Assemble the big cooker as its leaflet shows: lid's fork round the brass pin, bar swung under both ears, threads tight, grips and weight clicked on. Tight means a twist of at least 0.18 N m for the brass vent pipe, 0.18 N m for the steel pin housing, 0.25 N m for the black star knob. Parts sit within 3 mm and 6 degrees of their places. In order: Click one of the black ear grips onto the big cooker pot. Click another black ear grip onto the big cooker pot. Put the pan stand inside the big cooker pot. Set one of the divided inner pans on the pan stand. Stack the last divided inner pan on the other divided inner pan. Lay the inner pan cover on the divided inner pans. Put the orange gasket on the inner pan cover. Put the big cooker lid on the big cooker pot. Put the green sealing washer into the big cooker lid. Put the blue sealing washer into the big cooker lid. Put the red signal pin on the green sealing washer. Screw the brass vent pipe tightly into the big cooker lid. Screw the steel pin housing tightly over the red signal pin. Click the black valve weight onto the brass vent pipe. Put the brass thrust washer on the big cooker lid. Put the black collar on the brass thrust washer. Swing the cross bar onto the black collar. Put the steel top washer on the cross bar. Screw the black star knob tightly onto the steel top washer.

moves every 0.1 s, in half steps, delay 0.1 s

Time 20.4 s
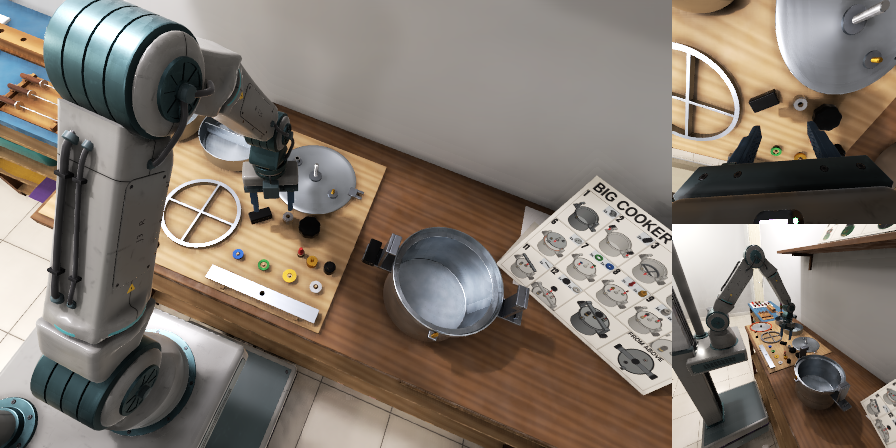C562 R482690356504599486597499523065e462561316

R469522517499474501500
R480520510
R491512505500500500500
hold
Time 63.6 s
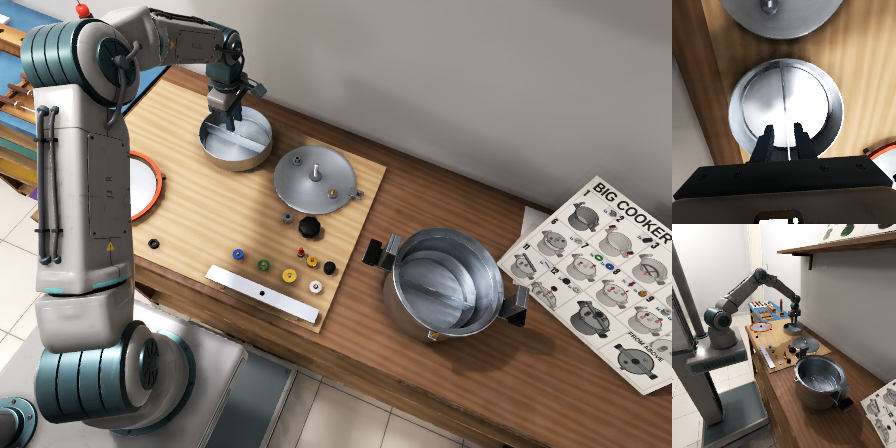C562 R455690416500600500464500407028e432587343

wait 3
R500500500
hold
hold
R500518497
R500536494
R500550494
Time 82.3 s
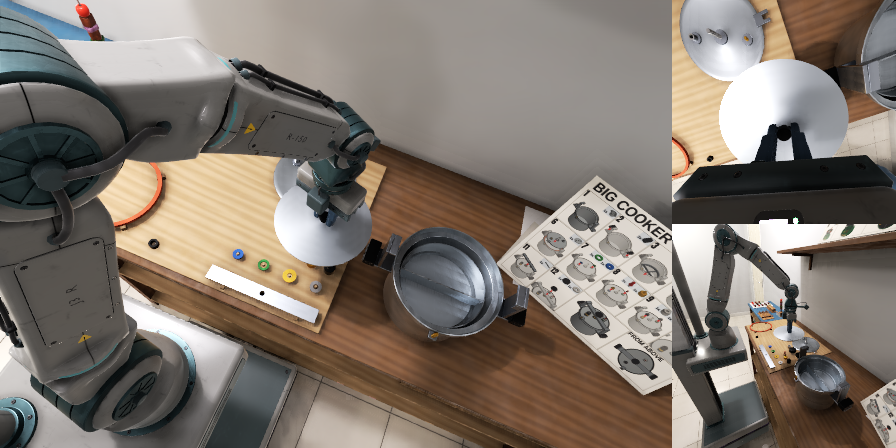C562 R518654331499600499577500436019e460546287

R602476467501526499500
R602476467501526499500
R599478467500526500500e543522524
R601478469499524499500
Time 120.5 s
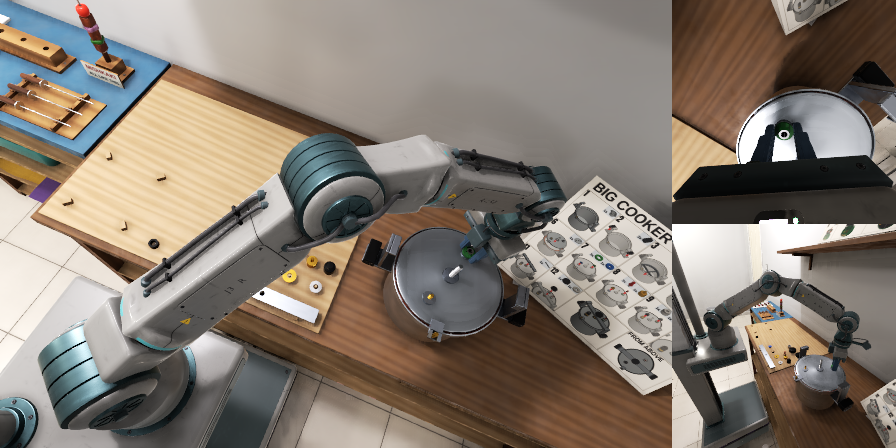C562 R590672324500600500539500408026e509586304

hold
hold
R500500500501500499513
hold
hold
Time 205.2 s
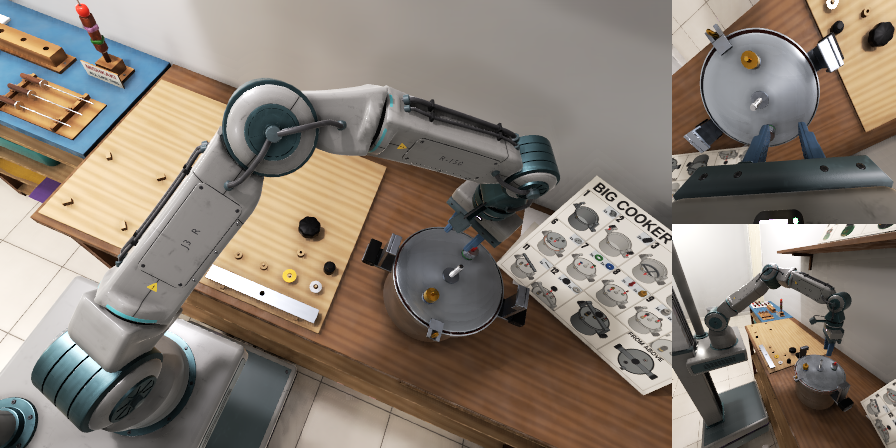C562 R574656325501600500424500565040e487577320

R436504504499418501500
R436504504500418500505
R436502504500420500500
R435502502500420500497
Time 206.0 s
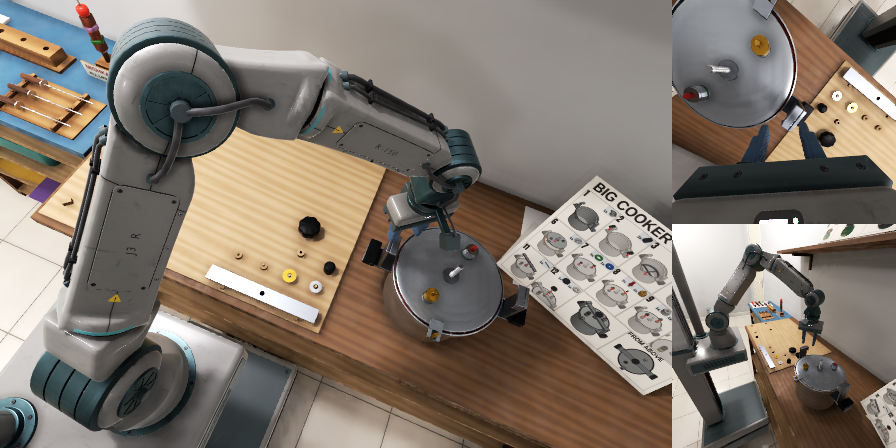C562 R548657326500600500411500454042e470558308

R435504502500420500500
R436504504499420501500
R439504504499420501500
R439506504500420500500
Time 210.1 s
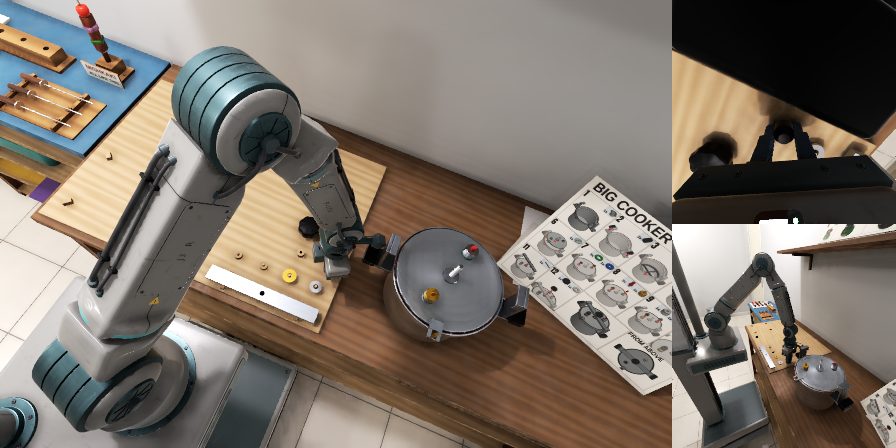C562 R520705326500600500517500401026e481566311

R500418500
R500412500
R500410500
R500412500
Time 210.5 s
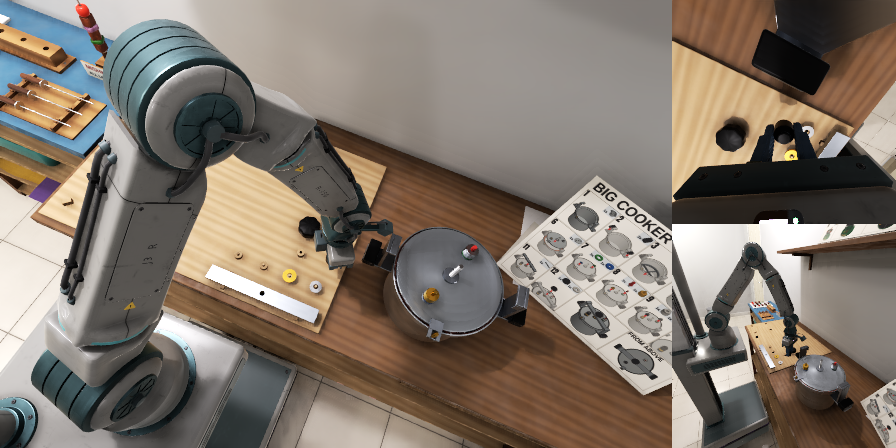C562 R520688326500600500517500401026e470557304

R503412497
R510414493
R522416488
R539424478500498500500
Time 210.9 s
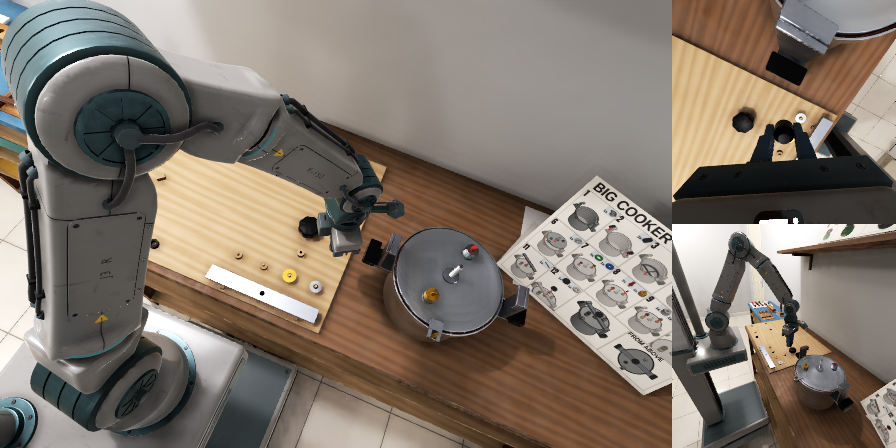C562 R521669325500600500517500401026e463550295

R557432468500494500500
R575450457500492500500
R586466452500492500500
R592478450500494500500
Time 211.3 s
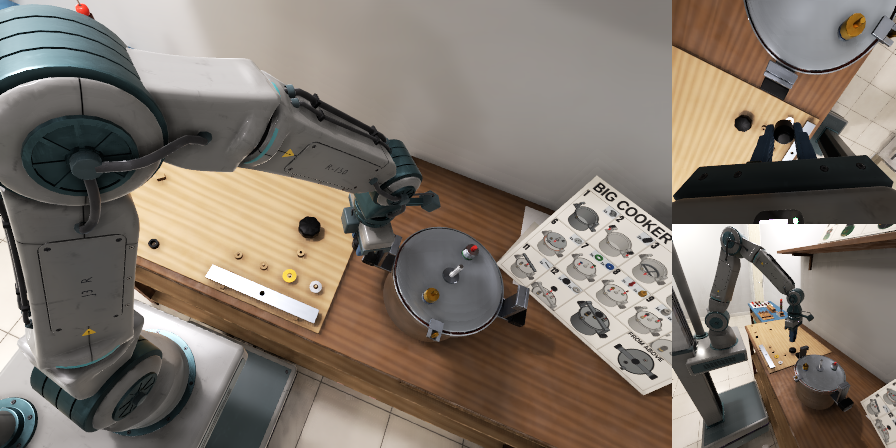C562 R534656318500600500521500402026e467549291

R592480450500494500500e549522510
R591482448500492500500
R589484450500492500500
R580488455500494500500
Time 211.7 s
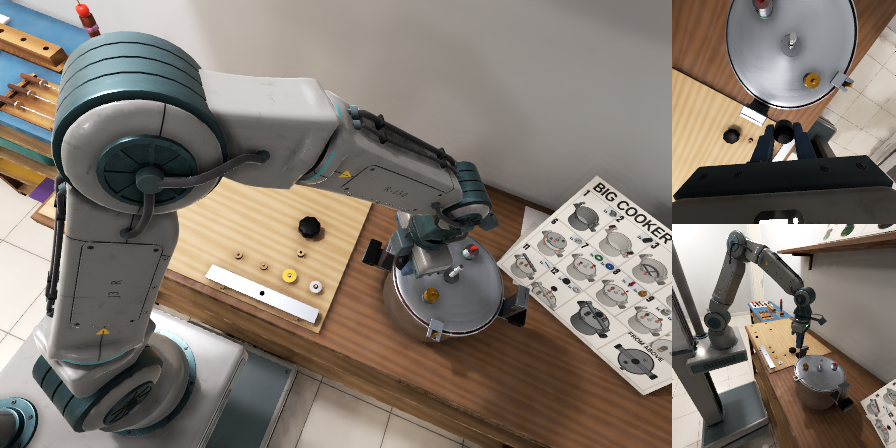C562 R553652307500600500526500403026e478554292

R566494462499494499500
R542504475
R523510487
R509508495501500499500
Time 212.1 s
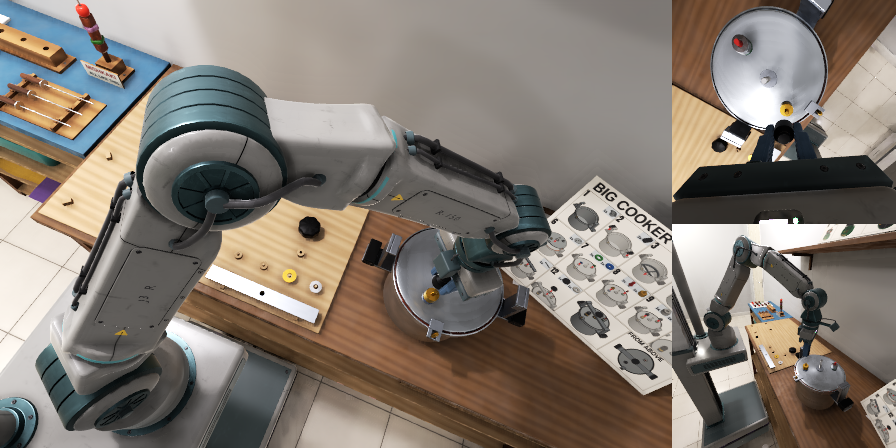C562 R565652300500600500529500404026e485558292

hold
hold
hold
hold
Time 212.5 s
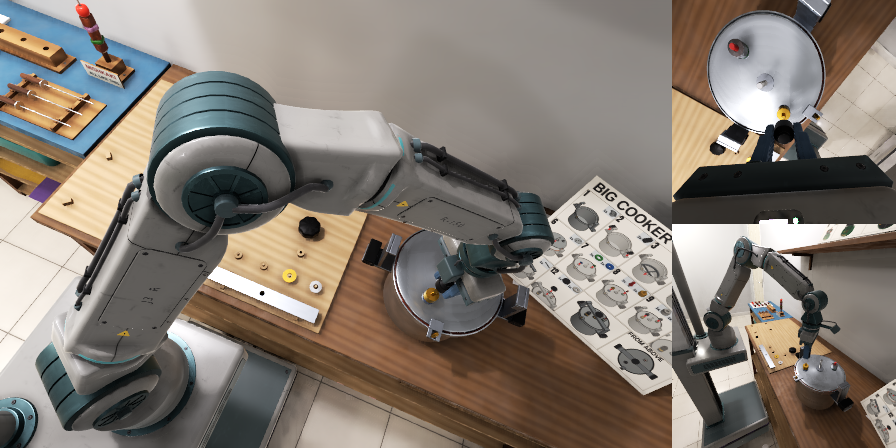C562 R566652300500600500529500404026e485558292

hold
hold
R501518501
R501536501
R501544501
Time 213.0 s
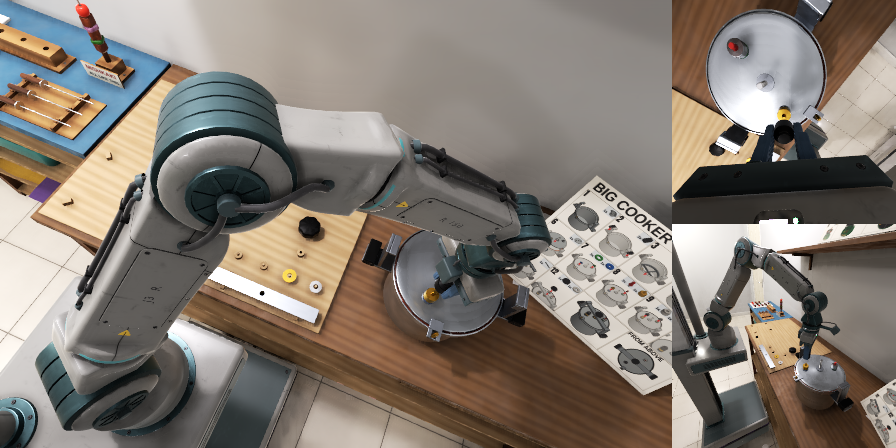C562 R566656300500600500529500404026e487559293

R499540501
R500528500
R500518500
R500510500
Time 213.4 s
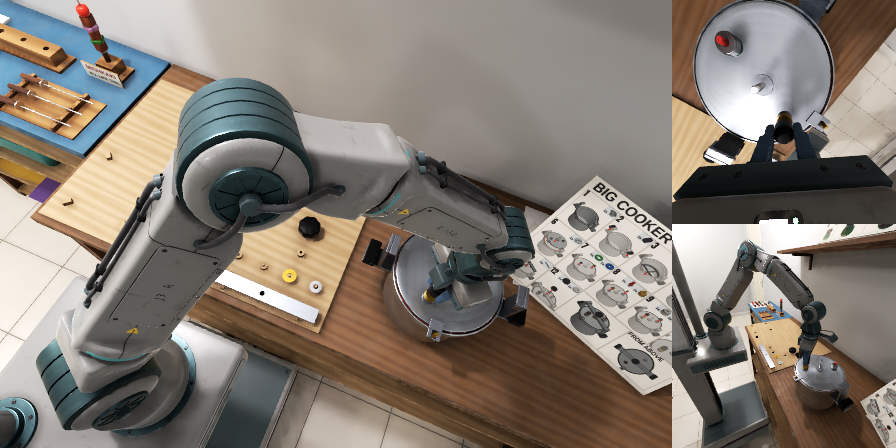C562 R566663300500600500529500404026e489561294

hold
hold
hold
R500508500
R500516500
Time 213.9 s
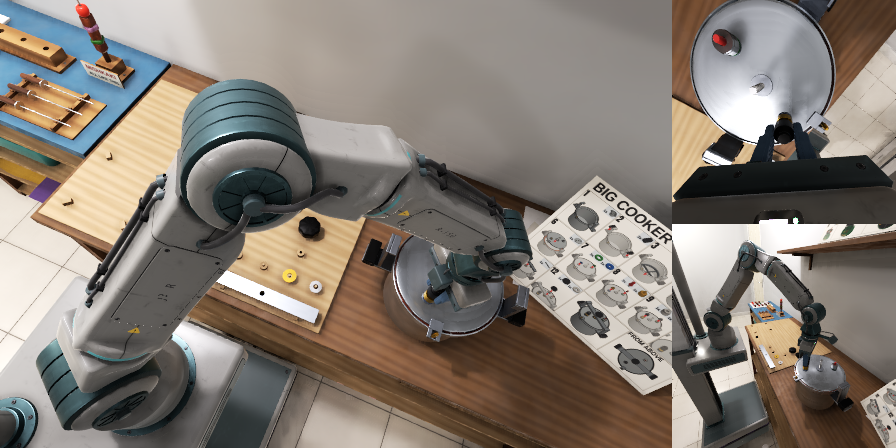C562 R566664300500600500529500404026e489562294

R500518500
R500512500
R500508500
hold
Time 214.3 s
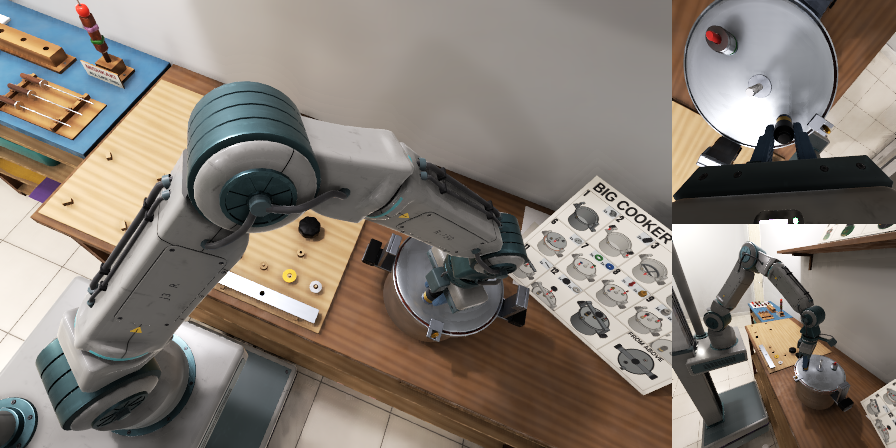C562 R566666300500600500529500404026e490562295

hold
R501502501
R500498503
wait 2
R501498501500500500515
R500498500500500500514
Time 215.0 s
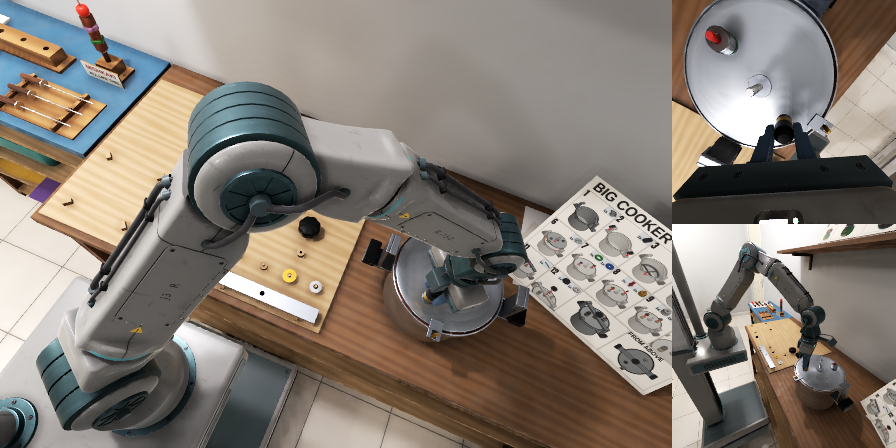C562 R566666300500600500529500404026e490562295

R500498500
hold
hold
hold
R500476500
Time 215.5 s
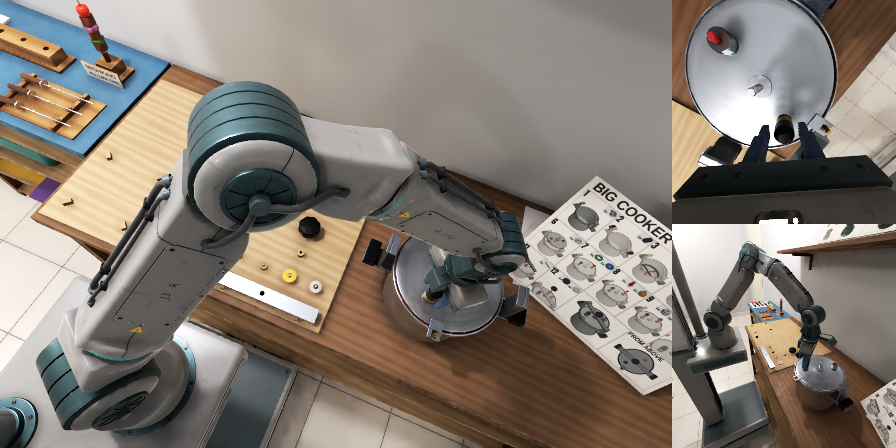C562 R566666300500600500529500404040e490562294

R496450501
R478436506500496500500
R455446513500492500504
R432484520500486500500
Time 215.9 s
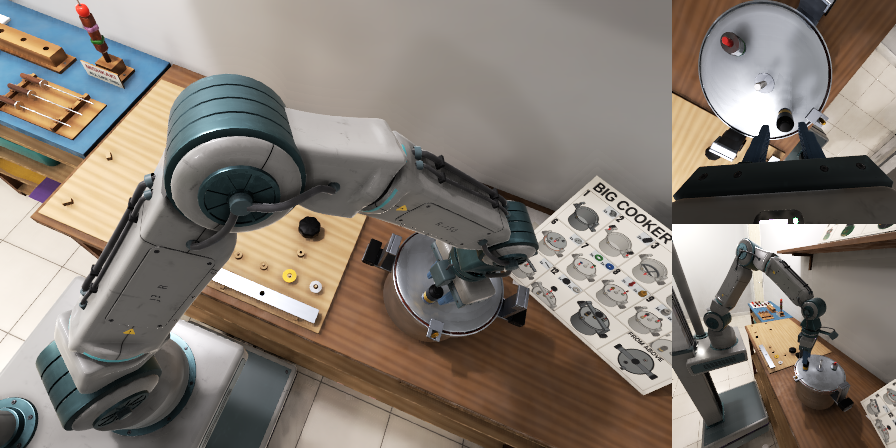C562 R564656301500600500531500405041e483557292

R415526525500482500500
R406548528500480503500
R405552529499480501500
R405552529500480500500
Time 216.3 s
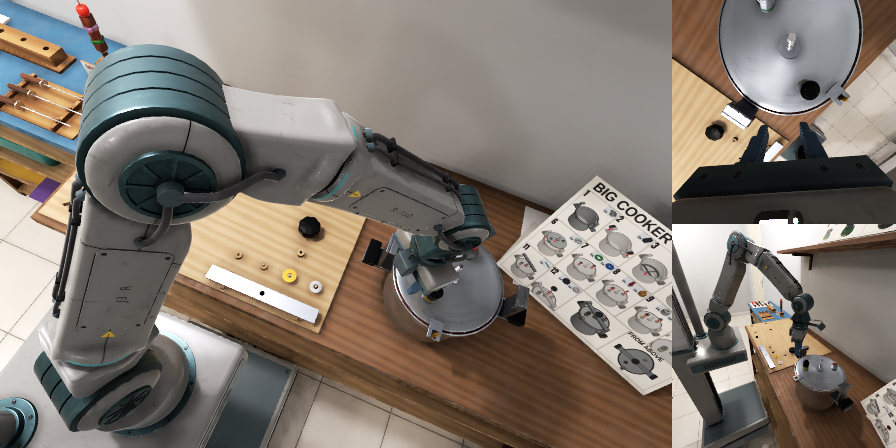C562 R546661306500600500543500410044e474552291

R406552530500480500503
R408550529500480500500
R406550528500480500500
R406552528500480500500
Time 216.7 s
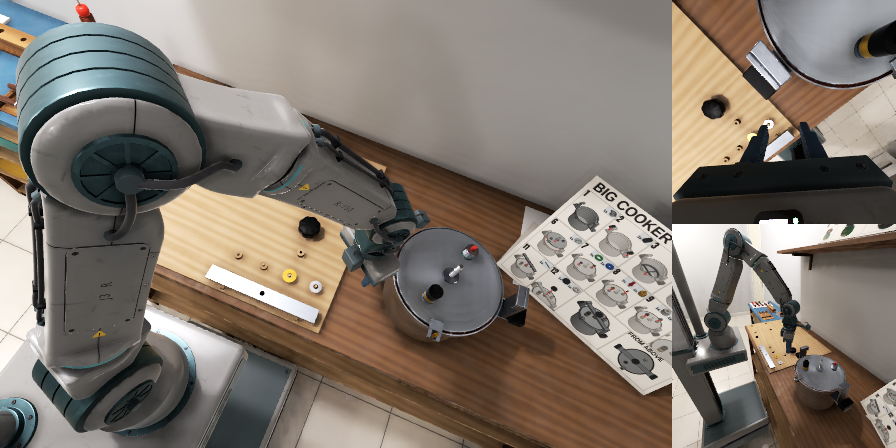C562 R526672312501600500556500417044e467550291

R406552528500480503497
R408552529500480503500
R411552526500480500500
R424556523500484500500
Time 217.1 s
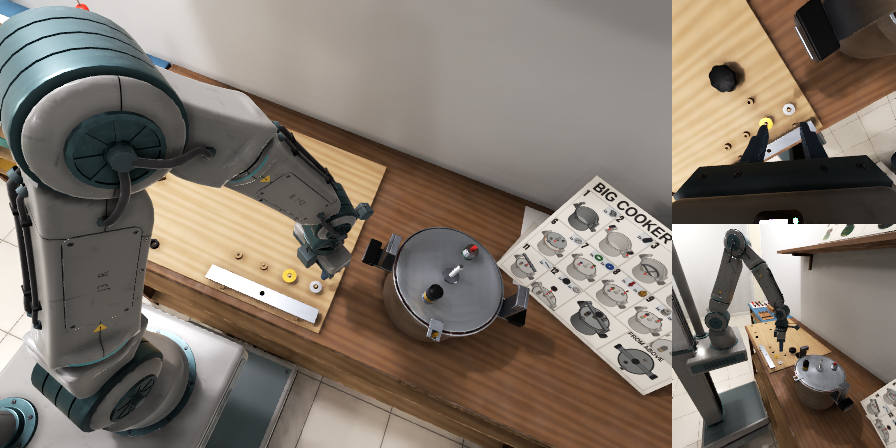C562 R507683318500600500567500426044e464550296

R442558517500488500500
R468548510
R487534504
R497518500
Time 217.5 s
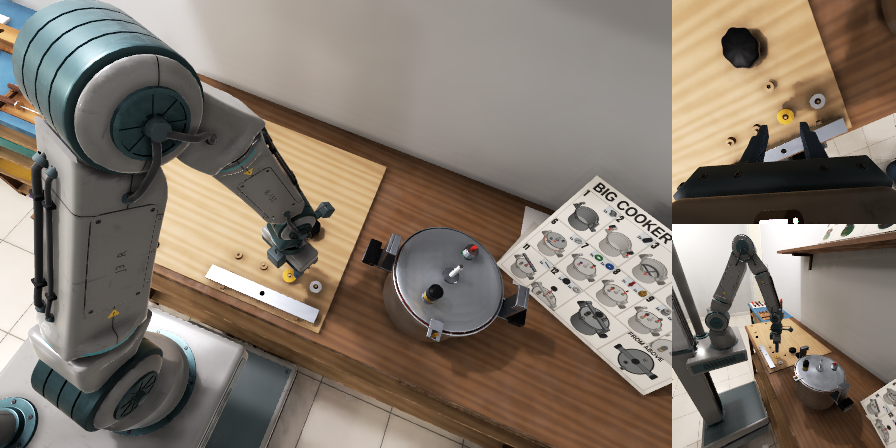C562 R496694321500600499573499431044e467554302

R500506500
hold
hold
R500500500500498500500
hold
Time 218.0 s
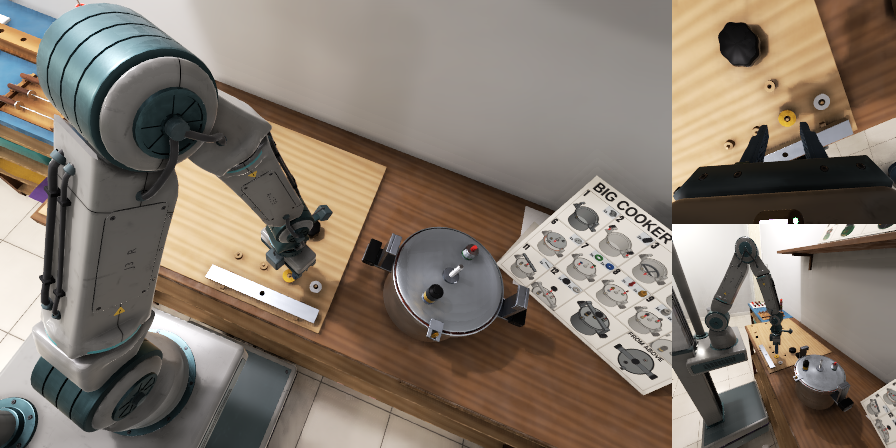C562 R496695321500600500572500431044e468555303

hold
R503514497
R506530495
R506544495
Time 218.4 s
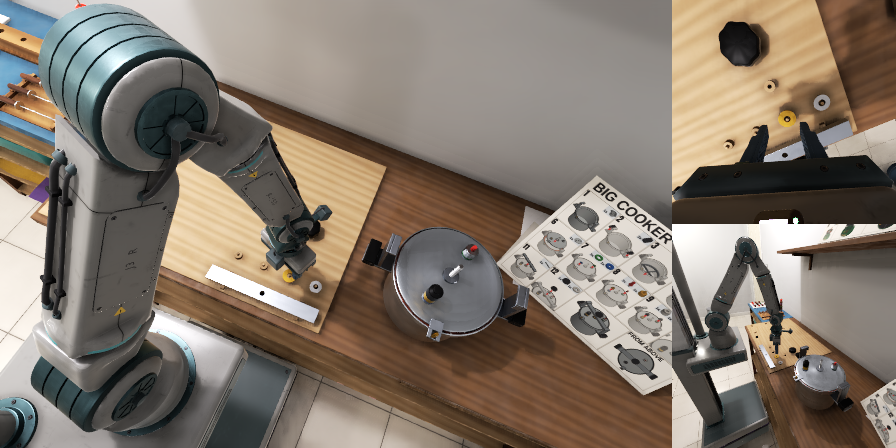C562 R496697321500600500573500432044e471557304

R502548496
R500540497
R501526499
R500512500
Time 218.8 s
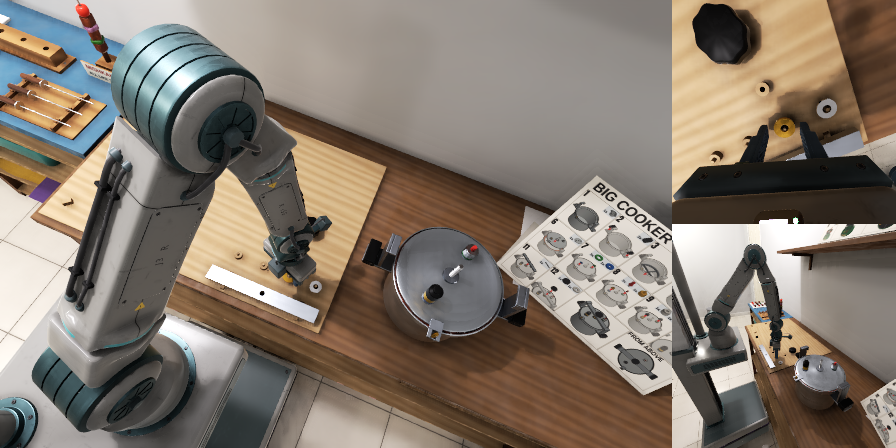C562 R497706320500600500573500432044e478562308

hold
hold
R500500500500500500484
hold
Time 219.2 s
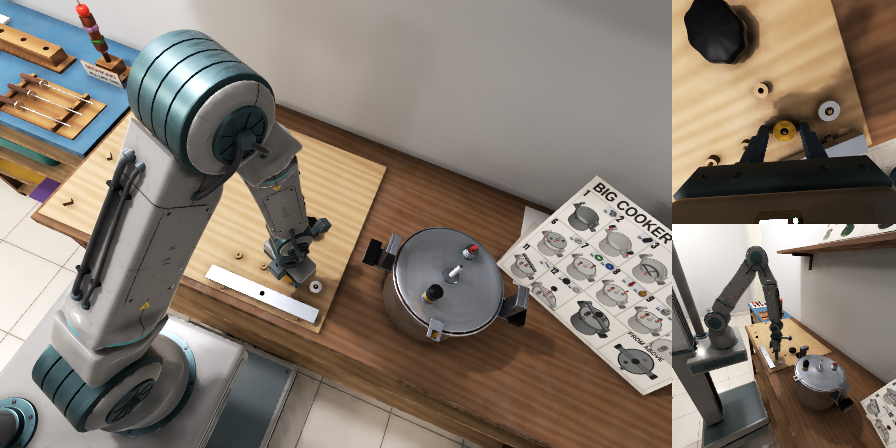C562 R497707320500600500573500432043e479563308

hold
hold
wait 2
R500478500
R500454500
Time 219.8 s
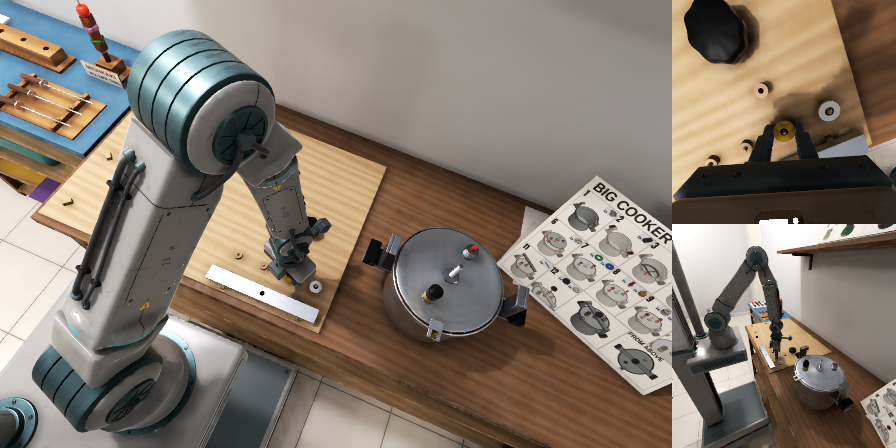C562 R497707320500600500573500432029e477562308

R500430500
R500420500
R500414500
R501414499
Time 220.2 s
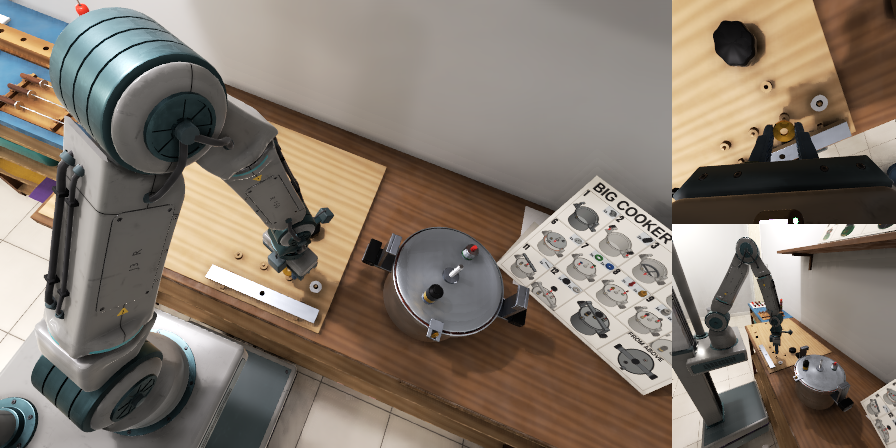C562 R497692320500600500573500432029e464552298

R511416498
R524418497500502500500
R545424497500506500500
R564432494500512500500
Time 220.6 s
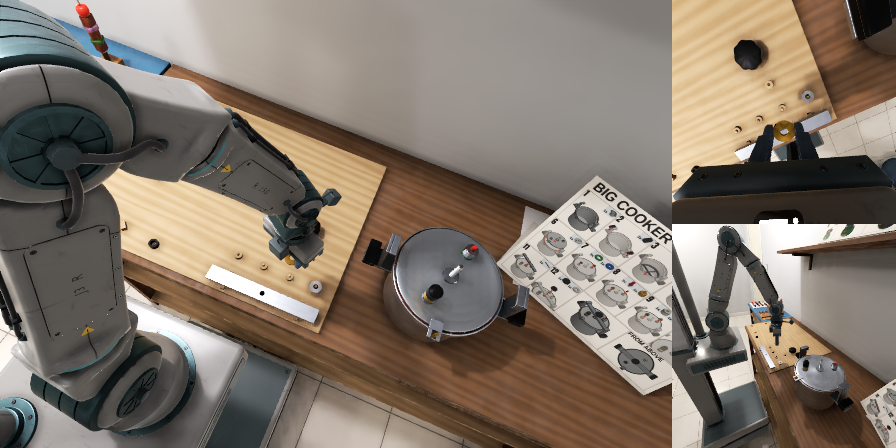C562 R500674320500600500572500431029e456545286

R584448492499516501500
R594460491499518501500e525508515
R598468490500518500500e531514526
R600470491500516500500
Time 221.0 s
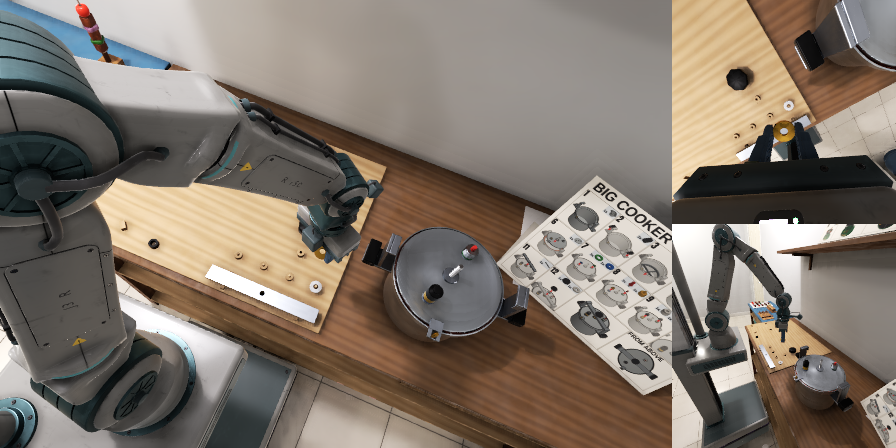C562 R518663318500600500564500423029e460547288

R603472488500516500500
R603472488500516500500
R600472488501516499500
R600470488500516497500
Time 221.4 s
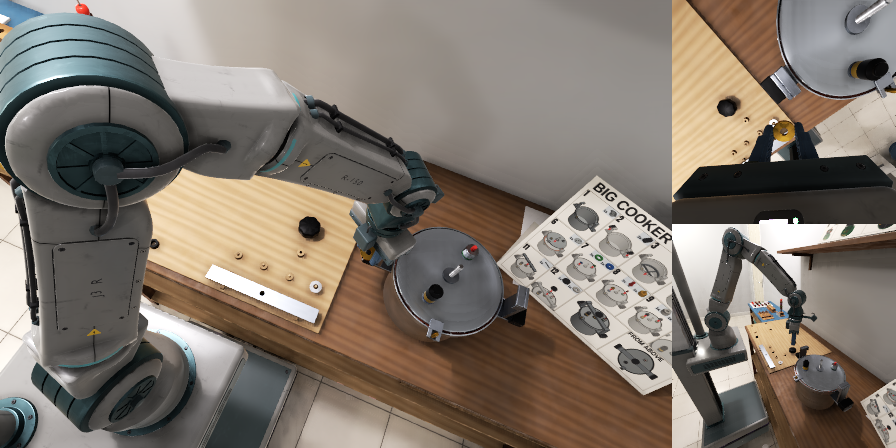C562 R539657316499600500554500416029e470551293

R601470490499516499500
R601472490500516500500
R598474490500518500500
R595474490501518499500
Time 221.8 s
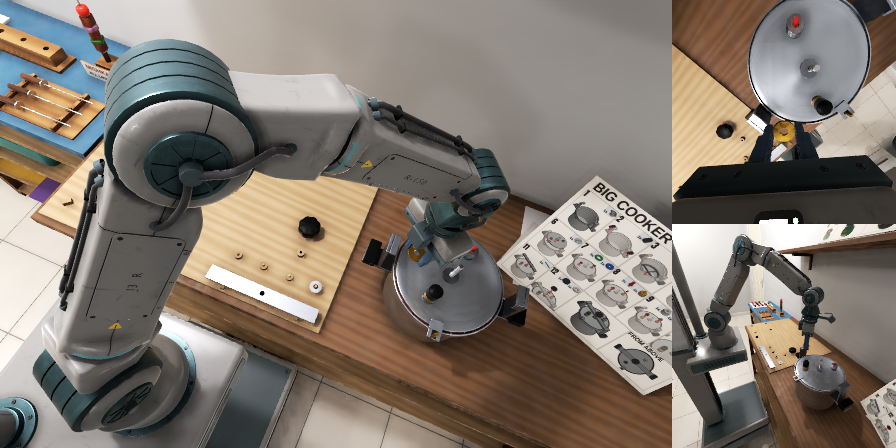C562 R560651314499600500544500410029e483559297

R581480492500514500500
R566490492499512499500
R544500495
R526506499
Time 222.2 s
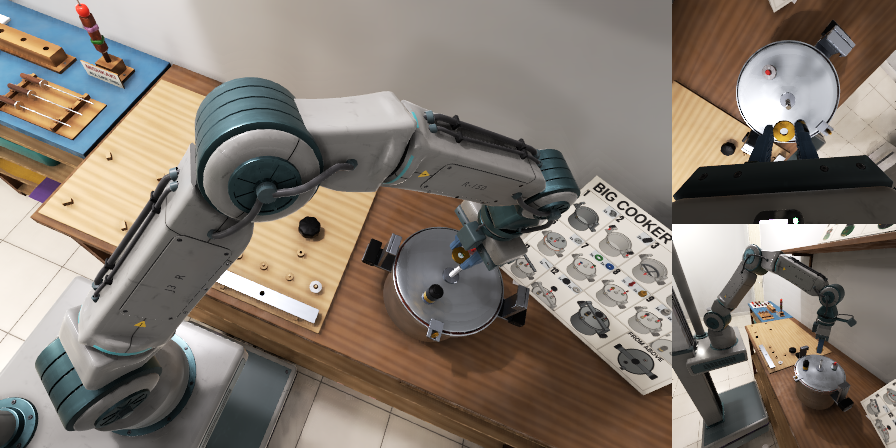C562 R576648312500600499534499406029e493566298

R510506499
hold
hold
hold
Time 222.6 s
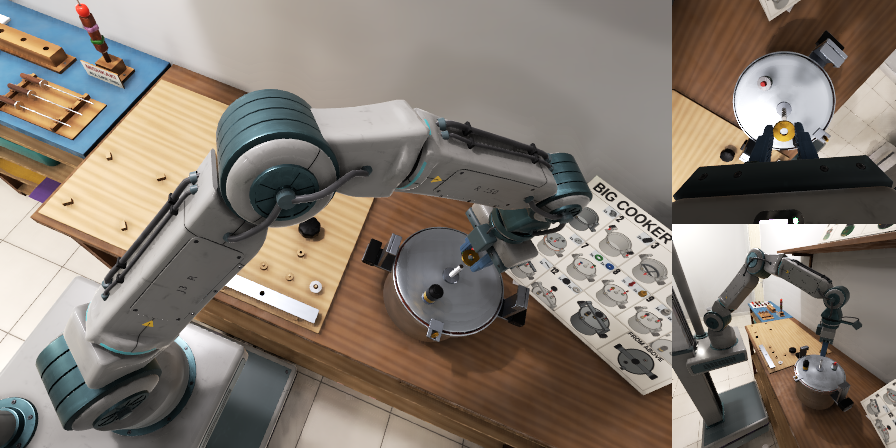C562 R578649312500600499534499406029e494567299

R500500500
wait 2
R500518500
R503538500
R503548500
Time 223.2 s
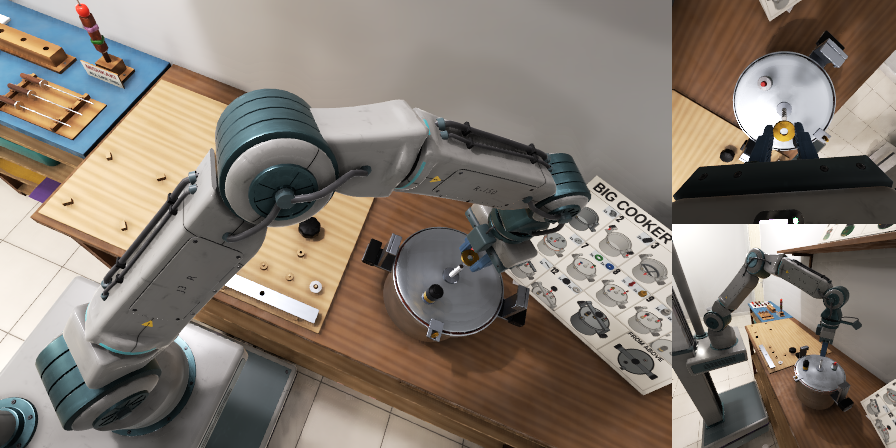C562 R578651312500600499534499406029e495568299

R501544499
R500532500
R500520500
R500510500
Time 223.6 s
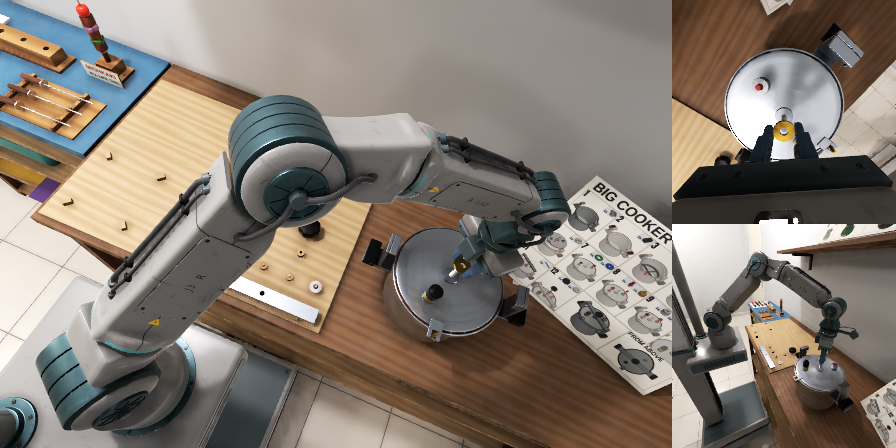C562 R579659312500600499534499406029e497570300

hold
hold
hold
R500516500
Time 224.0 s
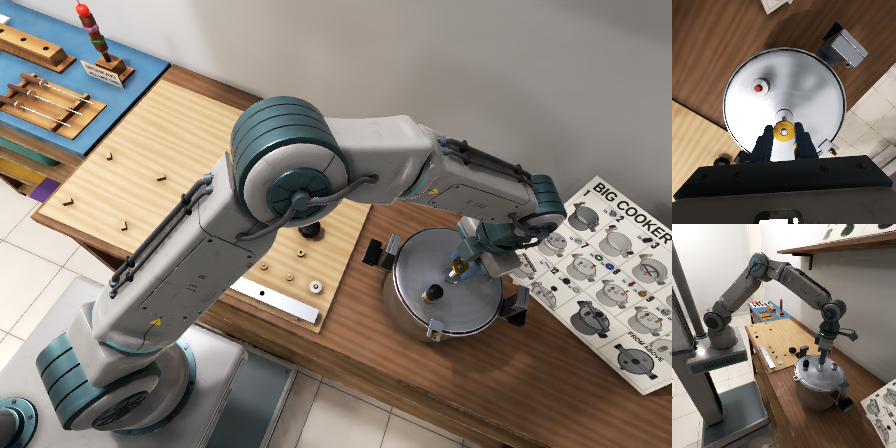C562 R579660312500600499534499406029e497571300

R500534500
R500546500
R500544500
R500532500
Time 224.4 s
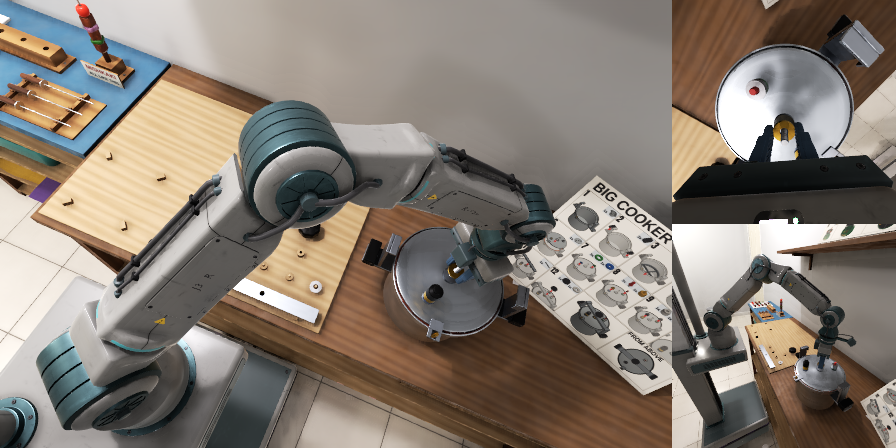C562 R579668312500600499535499406029e499573301

R500520500
R500508500
R500502500
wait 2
R500502500500500500515
hold
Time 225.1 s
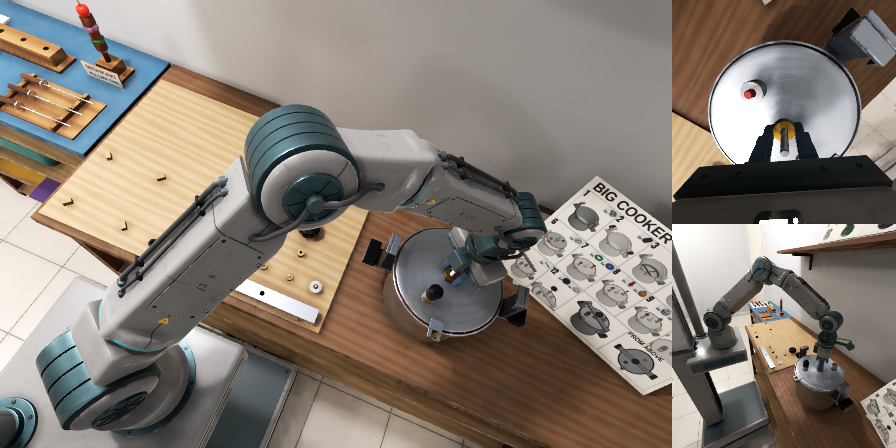C562 R579671312500600499534499406029e500574302

hold
hold
hold
hold
hold
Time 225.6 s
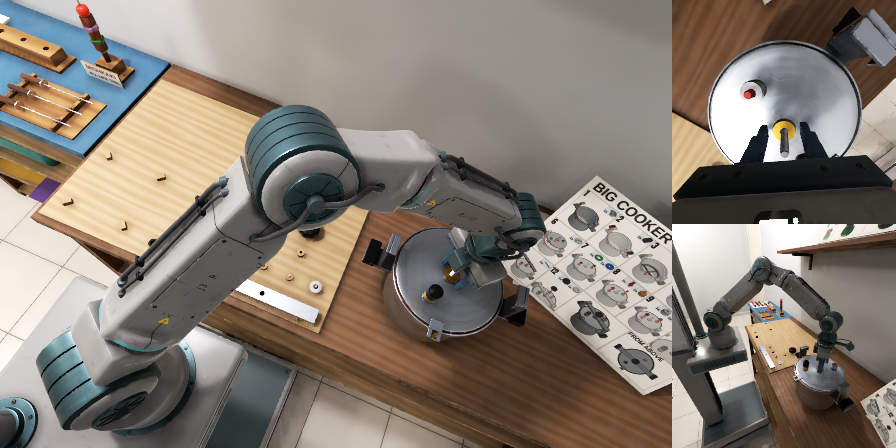C562 R579671312500600499534499406044e500574302

hold
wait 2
R500474500
R500448500
R493426501
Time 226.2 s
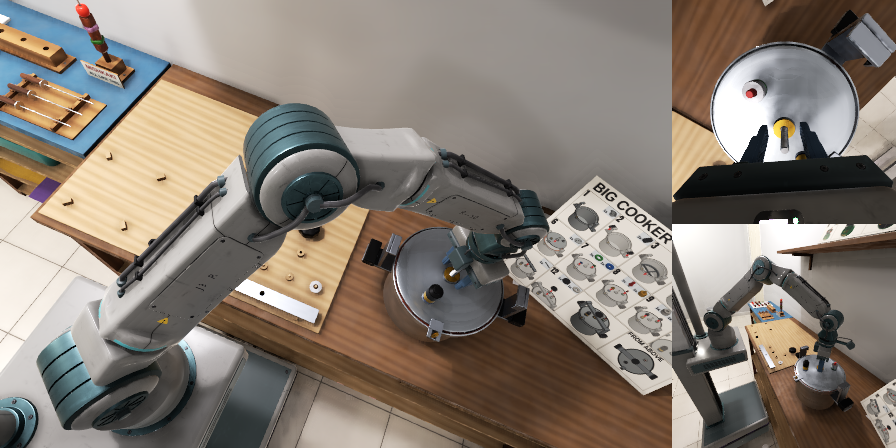C562 R579666312500600499534499406044e499572301

R479422503501498501503
R453430507501490501500
R424450512500480500500
R404482516500472500500e425446492
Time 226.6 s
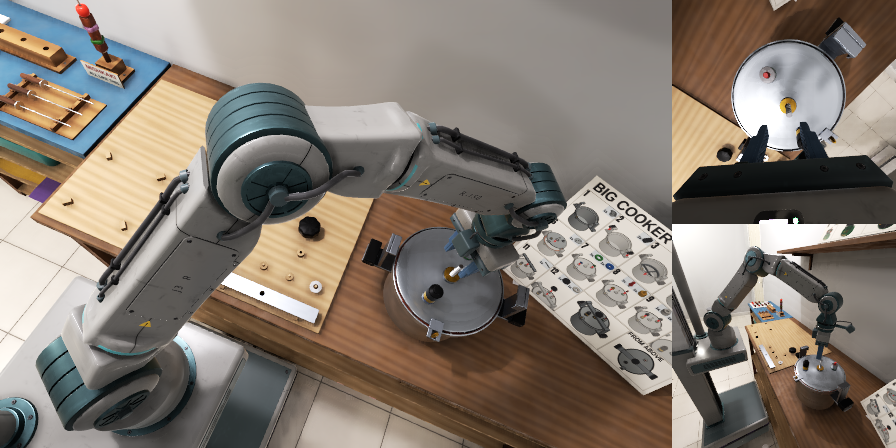C562 R570652313500600500541500409044e489563298

R397510517500470500496
R394524517499470501500
R394526517499472501494
R394526517500472500500
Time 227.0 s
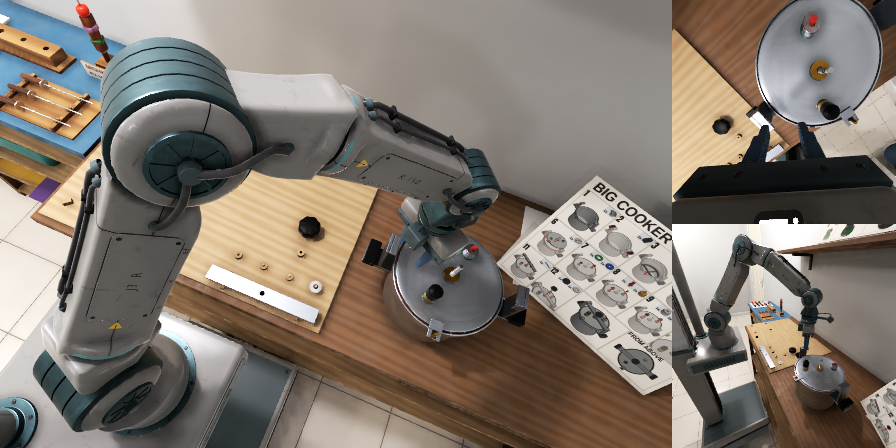C562 R548655317500600500560500420040e474553295

R394528517500472500500
R396528516500472500500
R394528517500472503500
R394528517500472503503
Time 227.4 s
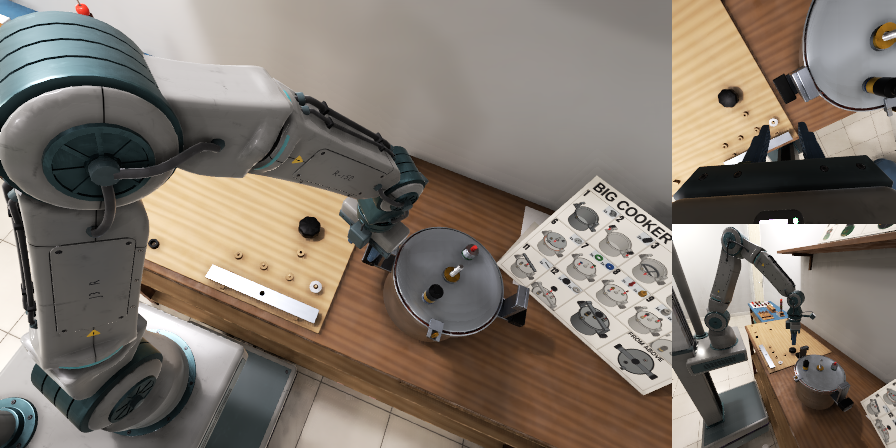C562 R526661320500600500575500434040e463548290

R397526517500472500497
R396526516500472500500
R394526517500472500500
R396528516499472501500
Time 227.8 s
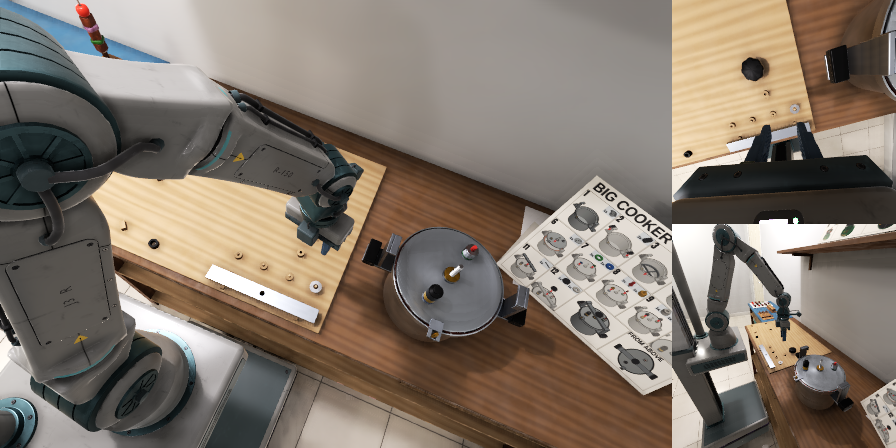C562 R504667324501600500587499450037e455545286

R396528518500472503500
R397528517501472501500
R396526516500472500500
R396526516500472500500
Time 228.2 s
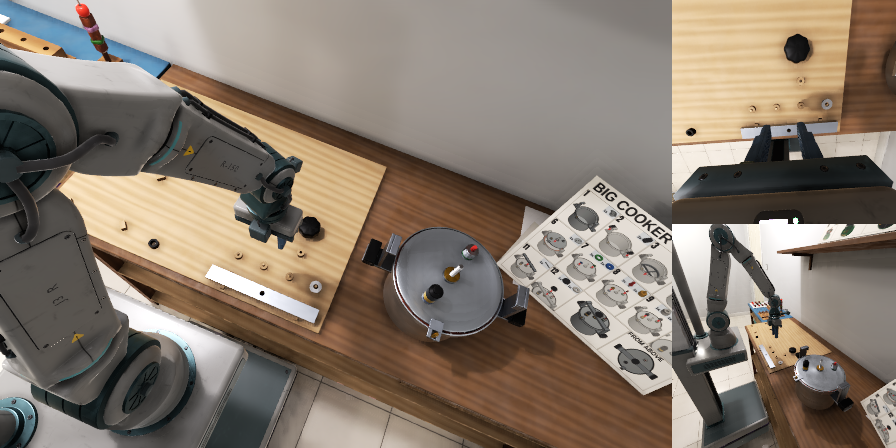C562 R482673327500600500595500469037e450544285

R394528517500472500500
R396528516501472501500
R396526516501472501500
R397526517500472500500
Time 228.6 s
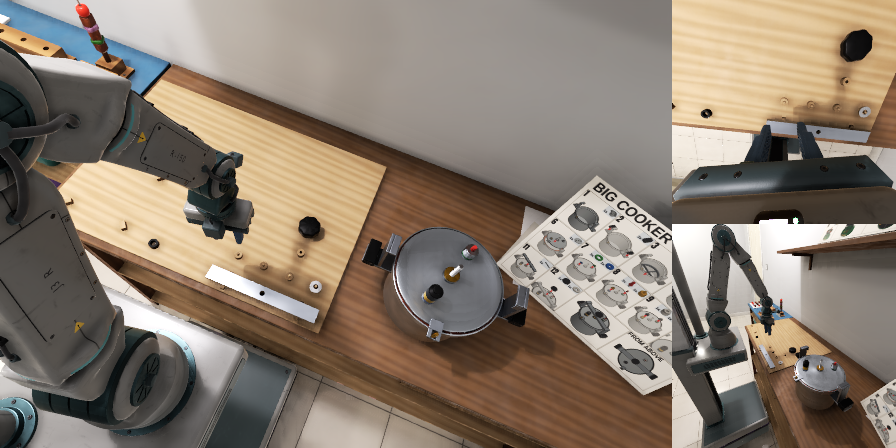C562 R459679331501600500599499489037e445544288

R396528518499472501500
R396528518500472503500
R397526517501472501500
R397528517500472500500
